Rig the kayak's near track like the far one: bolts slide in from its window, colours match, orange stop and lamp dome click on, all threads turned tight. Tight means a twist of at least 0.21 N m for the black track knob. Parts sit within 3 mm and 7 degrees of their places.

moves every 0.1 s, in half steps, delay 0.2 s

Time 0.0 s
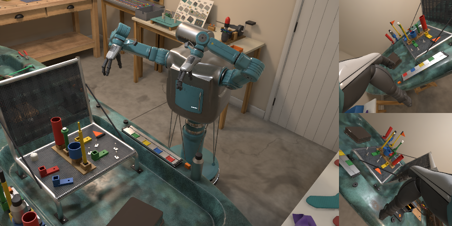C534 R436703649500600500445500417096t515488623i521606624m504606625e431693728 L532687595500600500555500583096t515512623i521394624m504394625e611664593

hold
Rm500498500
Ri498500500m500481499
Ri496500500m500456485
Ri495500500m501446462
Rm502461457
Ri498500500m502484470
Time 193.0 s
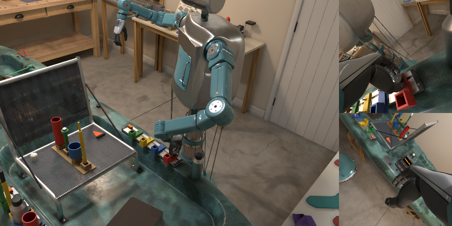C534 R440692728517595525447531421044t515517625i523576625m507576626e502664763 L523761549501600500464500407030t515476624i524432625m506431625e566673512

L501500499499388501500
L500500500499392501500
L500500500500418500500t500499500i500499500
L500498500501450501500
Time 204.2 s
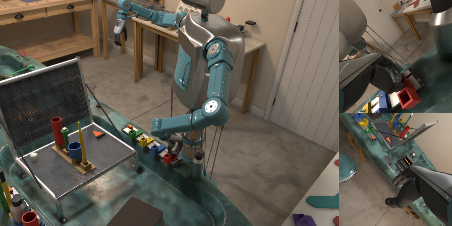C534 R440691728517595525447531421044t515517625i523576625m507576626e502664763 L524761549501600500446501416029t515476624i523433625m506432626e562674513

L500500497499388501500
L500500500499390501500t500499500i500499500
L500500500499392501500t500498500i500498500
L500500500501418501500
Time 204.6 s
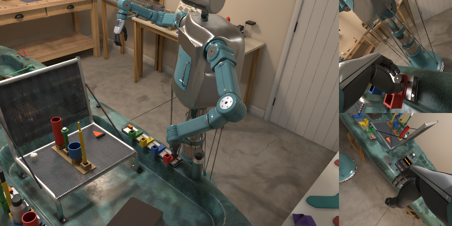C534 R440691728517595525447531421044t515517625i523576625m507576626e502664763 L523761549501600500514499401031t516478624i524433625m506431626e573668511

L500500500501452501500
L500500500499472501500
L501500501499476501500
L501500501500476500500
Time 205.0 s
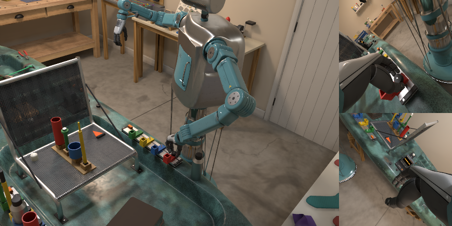C534 R440691728517595525447531421044t515517625i523576625m507576626e502664763 L523761548501600500563499422030t516476624i524431625m506431626e580660510

L501500501500478500500t499500500
L500500500500478500500
L500500500500478500500
L500500503500476500500
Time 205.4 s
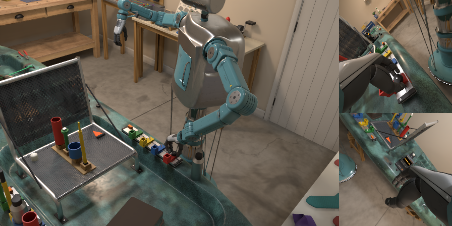C534 R440691728517595525447531421044t515517625i523576625m507576626e502664763 L523761548501600500575499434030t515476624i524431625m506431626e581659509

L500500503500476500500t500495500i500504500m500505500
L500500500500474500500i500505500m500506500
L499500499500470500500t500495500i500505500m500506500
L499500499500468500500t500500499i500505500m500500499
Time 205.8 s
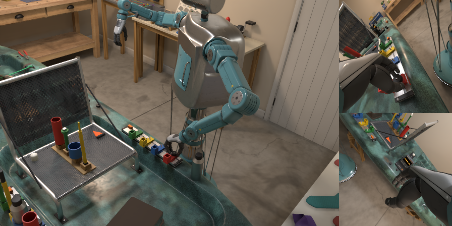C534 R440691728517595525447531421044t515517625i523576625m507576626e502664763 L524761549501600500584499446026t515474625i524433625m506434626e583659510

L499500499500470500500i500505500m500500499e525510509
L499500499499470501500t501498500i500501500m500503499
L499500499499470501500t501492499i500501499m500505499
L500500500500474500500t501489498m500505499
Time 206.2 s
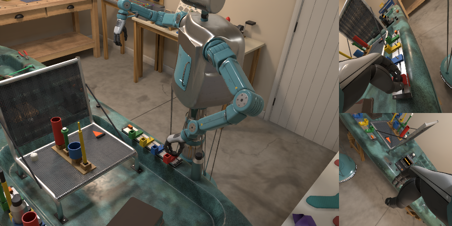C534 R440691728517595525447531421044t515517625i523576625m507576626e502664763 L523761549501600500595499469023t514475624i524438626m506435625e590663513

L500500500500494500500t501492498
L500502500500516500500t501492498i499502499
L499502499500528500500t501491498i499503499m499506498
L500500500500532500500t501490498i499504499
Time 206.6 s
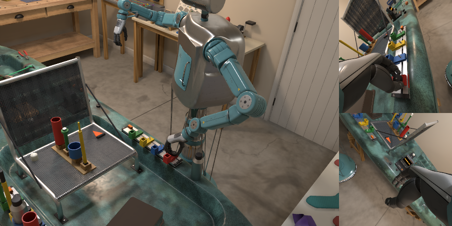C534 R440691728517595525447531421044t515517625i523576625m507576626e502664763 L524761549501600500597499474021t515472624i524437625m507435626e591664513

L500500500500532500500t500490498
L500500500501530499500m500506498
L500500500501530499500t499489497
L500500500501528501500t499488497i499504499m500507498
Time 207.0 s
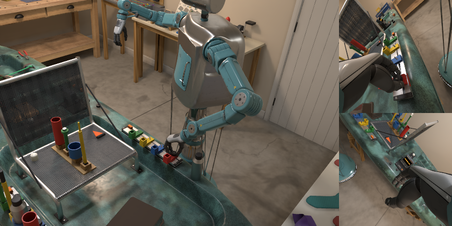C534 R440691728517595525447531421044t515517625i523576625m507576626e502664763 L523761549501600500589499455020t516472624i524438625m506436626e587661511

L501500499500526500500t499487496i499505499m500507497
L500500500500526500500
L500502500500526500500t498487497
L500500500500524500500
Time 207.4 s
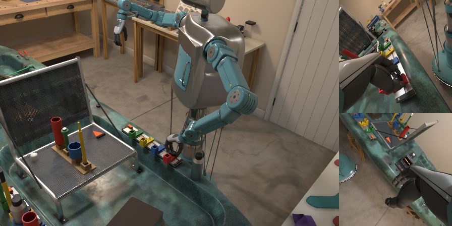C534 R440691728517595525447531421044t515517625i523576625m507576626e502664763 L524761548501600500579499438020t516471624i523437625m506436626e581658509

L500500500500526500500
L499500501500526500500e500514503
L499500501500524500500
L499500501500526500500
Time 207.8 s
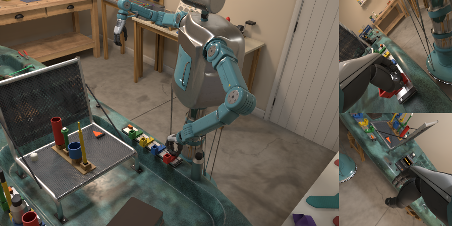C534 R440691728517595525447531421044t515517625i523576625m507576626e502664763 L524761548501600500566499425020t516472625i523438625m506436625e579658509

L497500500500554500500t497489497i500504499
L499500501501588501500
L499500501503606500500t497487496
L499500501501610499500
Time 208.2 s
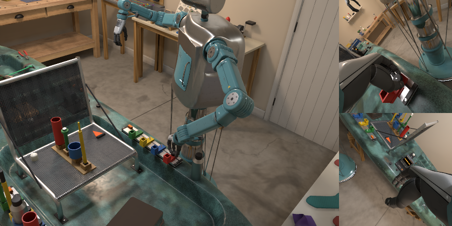C534 R440691728517595525447531421044t515517625i523576625m507576626e501664763 L524761548500600500538499408020t516472625i524438625m506436625e578662510

L500500500499612499500
L500500500500612500500
L500500500500610500500e429532519
L500500503499610499500
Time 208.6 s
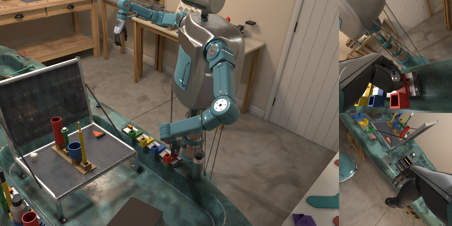C534 R440691728517595526447531421044t515517625i523576625m507576626e501664763 L524761548500600501450501413020t515472624i524438625m506436625e564674513

L500500503499612499500
L500500503499610499500e443514519
L500500503500576500500
hold
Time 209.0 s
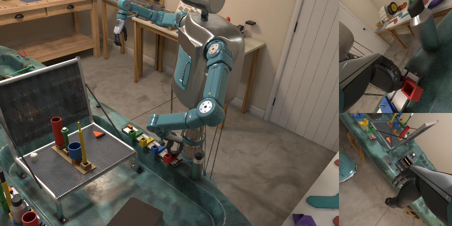C534 R440691728517595526447531421044t515517625i523576625m507576626e502664763 L523761548500600501406501467020t515472624i524438625m506436625e554678516

hold
L502500504499502499500
Lt497489497m500506498
L503500503500496500500t499495499i500501499m500503499
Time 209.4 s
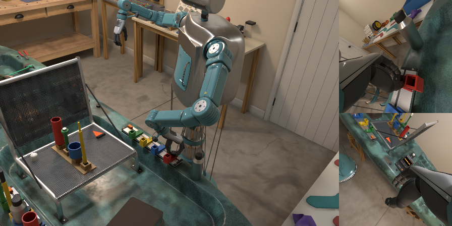C534 R440691728517595526447531421044t515517625i523576625m507576626e502664763 L523761548500600501401500489020t515472624i524438625m506436625e549678517

L503500503500490500500t500501500i500499500m500499500
L503500505500458500500t500501500i500499500
L502502504499418499500t500501500i500498500m500498500
L501502501499396499500t500501500i500498500m500497500
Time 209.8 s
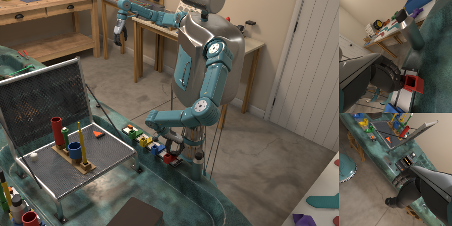C534 R440691728517595525447531421044t515517625i523576625m507576626e502664763 L523761549501600501403501476023t516474625i524437625m506435626e551678517

L501500499499392501500t500503500i500496500m500496500
L501500499499392501500
L501500499500392500500t501503499
L500500497500390500500e564456482
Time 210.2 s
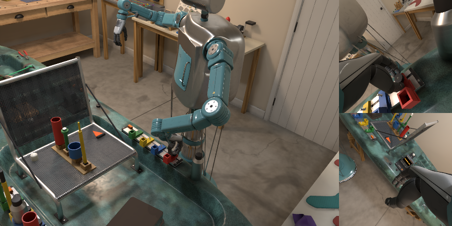C534 R440691728517595525447531421044t515517625i523576625m507576626e502664763 L524761549500600500448500415029t515476625i524433625m506431626e563674513

L499500499500390500500
L500500500500390500500t500498500i500498500
L501500501500394500500
L503500500499420501500
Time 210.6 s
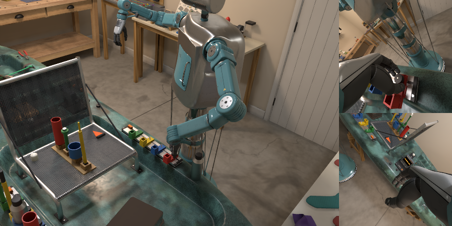C534 R440691728517595525447531421044t515517625i523576625m507576626e502664763 L523761549501600500516500401032t516478624i524432625m506431626e573667511

L500500500500454503500
L499500501501472501500
L501500501500476500500
L501500501500478500500
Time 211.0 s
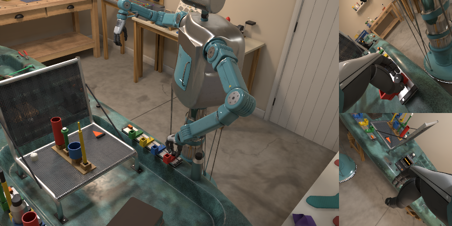C534 R440691728517595525447531421044t515517625i523576625m507576626e502664763 L523761548501600500564500423031t516476624i524431625m506431626e580660509

L500500500500478500500
L500500500499478499500
L500500500500478500500
L499500501500476500500
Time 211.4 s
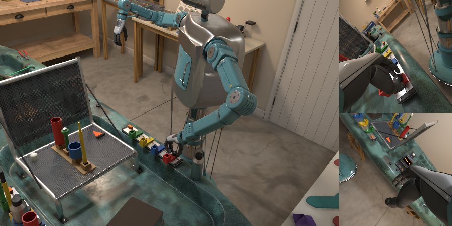C534 R440691728517595525447531421044t515517625i523576625m507576626e502664763 L524761548501600500576499435031t516476624i524431625m506431626e581659509

L500500503500476500500t500496501i499505500m500505500
L501500501500472500500
L500500500500470500500t500496500i500505500m500506500
L499500499500468500500t500499500i500505500m500501500
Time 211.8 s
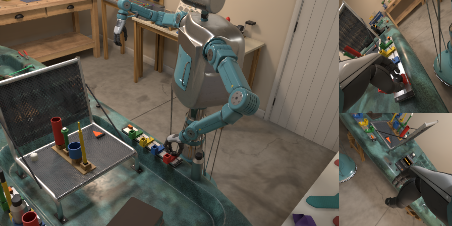C534 R440691728517595525447531421044t515517625i523576625m507576626e502664763 L524761549501600500586499450025t515474625i524434625m506434626e585660511

L499500499499468501500i500505500e525516511
L500500497499468501500i500505500
L499500499500468500500t500494498i500501499m500504498
L499500499500480500500t501489497i499502499m500506498
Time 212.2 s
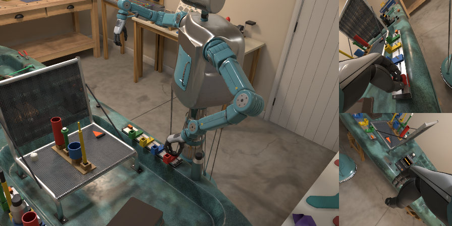C534 R440691728517595525447531421044t515517625i523576625m507576626e502664763 L524761549501600500595499468023t515474625i524438626m506434626e589662512

L499500499499504501500t501489497
L499500499500524500500i499503499
L499500499500530500500i499504499m500506498
L500500500500530500500t500489497i499505498
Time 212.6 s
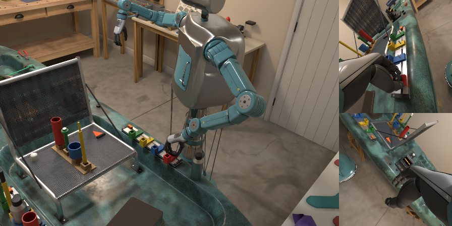C534 R440691728517595525447531421044t515517625i523576625m507576626e502664763 L524761549501600500596499472020t516472624i524438625m506435626e591663513

L500500500500530500500t499487497m500507498
L500500500500532500500
L500500500500530500500
L500500500501528499500
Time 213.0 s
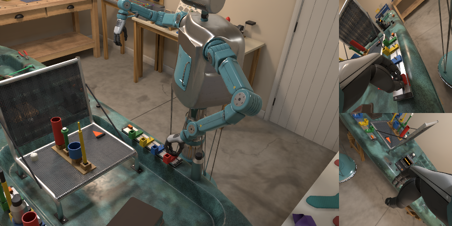C534 R440691728517595526447531421044t515517625i523576625m507576626e502664763 L524761549501600500589499453020t517472624i524439625m506436625e586661511

L500500497500524500500
L500500497500524500500
L499500499500524500500
L497500500500526500500e499508501
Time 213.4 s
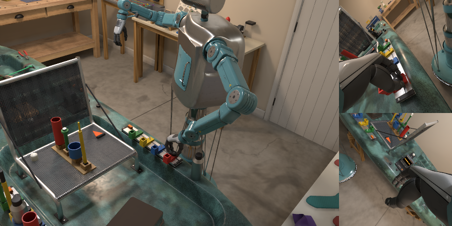C534 R440691728517595525447531421044t515517625i523576625m507576626e502664763 L524761548501600500577499436019t517471624i524438625m506436626e580658509

L497500500500526500500t497487496
L499500501501524501500
L497500500501524501500
L497500500501530499500
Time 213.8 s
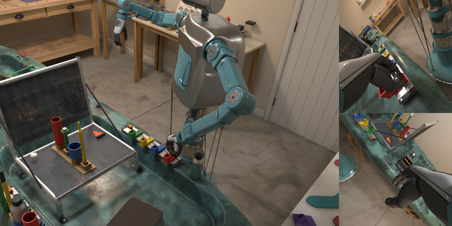C534 R440691728517595525447531421044t515517625i523576625m507576626e502664763 L524761548501600500565499424019t518472624i524438625m506436626e580659509

L497500500500560500500t496487496
L499500501500592500500
L497500500500608500500
L497500500501612499500
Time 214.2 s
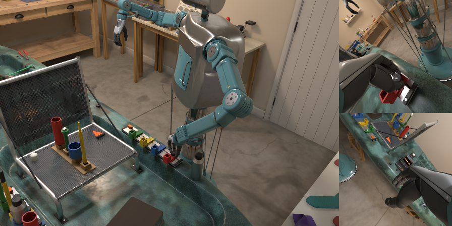C534 R440691728517595525447531421044t515517625i523576625m507576626e502664763 L524761549500600500526500403020t516472624i524438625m506436626e575664510

L497500500501612499500
L499500501500612500500
L497500503500612500500
L497500503499610499500t497490498i500504499m500505498
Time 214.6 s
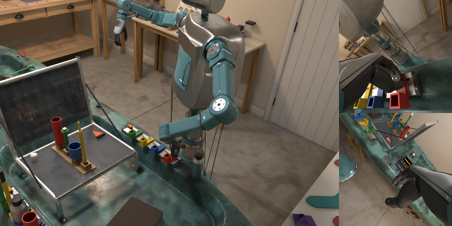C534 R440691728517595526447531421044t515517625i523576625m507576626e502664763 L524761548500600501456501410020t516472624i524438625m506436626e566671512

L499500504499610499500t499497499i500501499m500502499
L499500504500598500500t500501500i500499500m500499500
L499500504500522500500i500498500m500498500
L502500504499440499500t498501500i500498500m500498500
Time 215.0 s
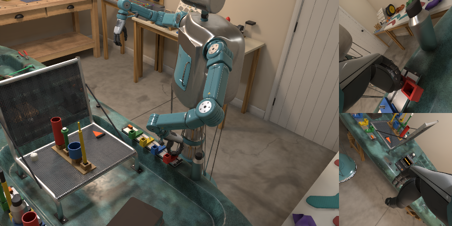C534 R440691728517595526447531421044t515517625i523576625m507576626e502664763 L523761548500600501403500477022t518473624i524437625m506436626e551679517

L503500503499398499500t499502500i499498500m500497500
L501500499500390500500t500503500i499497500m500496500e555472477
L501500499500390500500i500498500m500497500
L500500497500390500500t502503499
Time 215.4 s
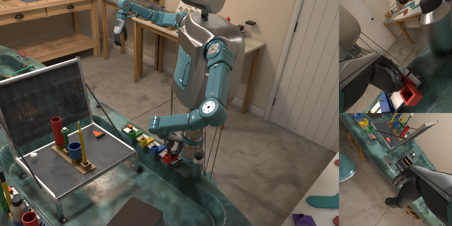C534 R440691728517595525447531421044t515517625i523576625m507576626e502664763 L523761549500600500426500433027t515475625i524435625m507433626e557677515

L501502496500388500500
L501500499500388500500t501500500i500499500m500499500
L501500501500390500500t499498501i500498501
L500500500500396500500
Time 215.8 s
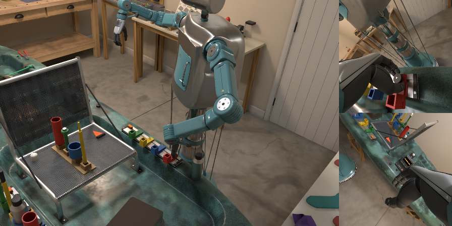C534 R440691728517595525447531421044t515517625i523576625m507576626e502664763 L523761548501600500509500400031t516478624i524433625m507430626e574667511

L500498500501426501500i500499500
L501498501501458501500m500501500
L501500501500474500500i500499500
L501502501500476500500i500499500
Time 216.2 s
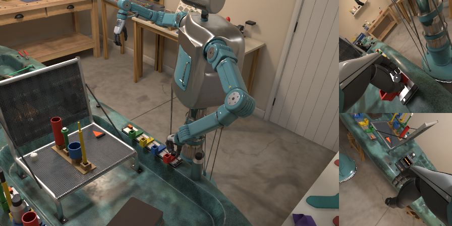C534 R440691728517595525447531421044t515517625i523576625m507576626e502664763 L523761548501600500558500419030t516476625i524432626m507430626e580661510

L501502501500478500500
L500500500499478501500
L500500500499476501500
L499500501500476500500
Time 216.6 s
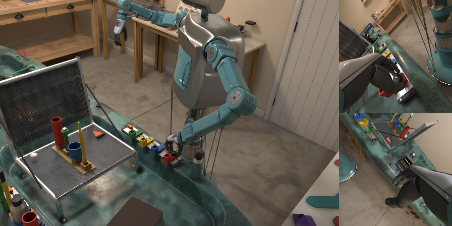C534 R440691728517595525447531421044t515517625i523576625m507576626e501664763 L524761548501600500572499430030t516476625i524431625m507431626e581660509

L500500503501478499500t500498500i500501500m500502500
L501500501500476500500t500494500i500505500m500506500
L500500500500472500500
L500500500500470500500t500494500i500505500e525510509
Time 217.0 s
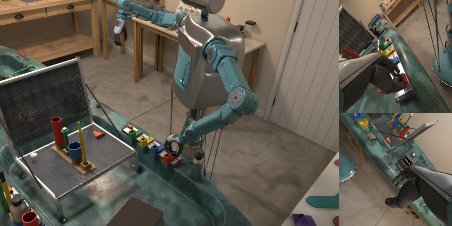C534 R440691728517595525447531421044t515517625i523576625m507576626e501664763 L523761549501600500582499443028t516475625i524431625m507432626e583659510

L500500497500468500500t500499499i500505500m500501499
L500500497500468500500t500500499i500505500e522510509
L499500499500468500500t501494498i499501499m500504498
L499500499499470501500t501489498i499503499m499507498
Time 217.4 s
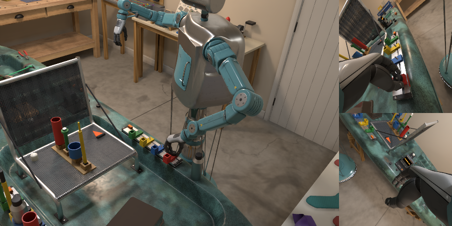C534 R440691728517595525447531421044t515517625i523576625m507576626e502664763 L524761549501600501594499466023t515473625i525437626m507433626e589662512

L500502497499480501500t502485497i499505498m499508498
L499500499500504500500t502487497m499507498
L499500499499522499500t502487497
L499502499500528500500t502486496i498506498m500508497
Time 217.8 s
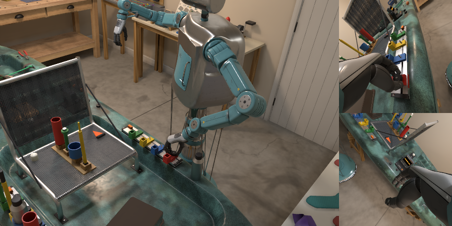C534 R440691728517595525447531421044t515517625i523576625m507576626e502664763 L524761549500600500597500477020t514471625i524437625m506435626e591664513

L500500500500530500500t501485496i498507498
L500500500500532500500
L500500500501532499500
L500500500501530499500t499485496
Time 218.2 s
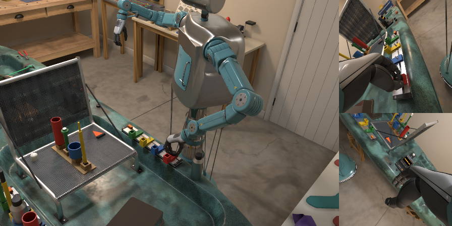C534 R440691728517595525447531421044t515517625i523576625m507576626e502664763 L523761549501600500591499459020t516471625i524437625m506436626e588661512

L501500501500526500500
L501500501500524500500
L501502501500524500500t496485496m500506498
L500502500500524500500
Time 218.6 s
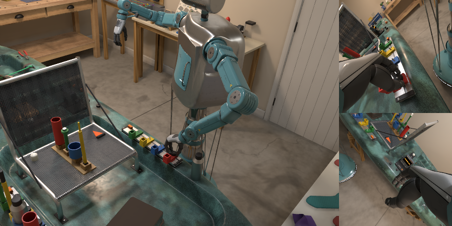C534 R440691728517595525447531421044t515517625i523576625m507576626e502664763 L523761548501600500580499440020t518471625i524436626m506436625e581658509

L501500501500524500500
L501500501501524501500
L501500501501526501500e503512503
L500500503500526500500t495486496
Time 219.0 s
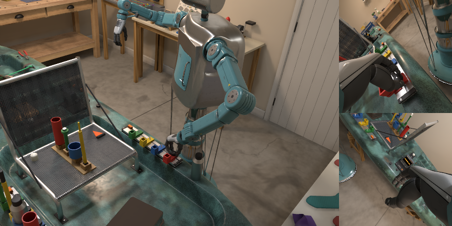C534 R440691728517595525447531421044t515517625i523576625m507576626e502664763 L523761548501600500569500427020t518470625i524436626m506436626e579658509

L500500503500524500500
L499500501500542500500
L500500503500578500500t494485495m501506498
L501500501501602499500
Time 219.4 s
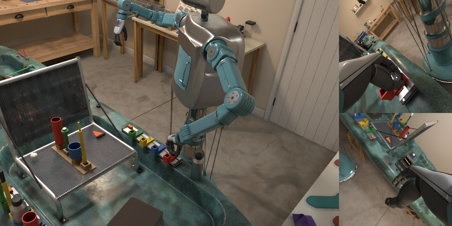C534 R440691728517595525447531421044t515517625i523576625m507576626e501664763 L523761548500600500550500414020t517471625i524436626m506436626e578661509

L500500500501610499500
L494500500500612500500
L493500502500612503500t492486496i500503499
L492500503501612501500
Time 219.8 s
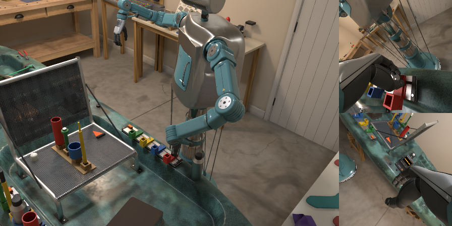C534 R440691728517595526447531421044t515517625i523576625m507576626e501664763 L525761548501600500475501403016t519469624i523441624m507435626e568670511

L489500506500612500500m500507498e427528521
L488498508499612501500i500501500m500506498
L488498511501612501500t495490497
L491498513501588501500t494491497i500502500m499507497e450510517
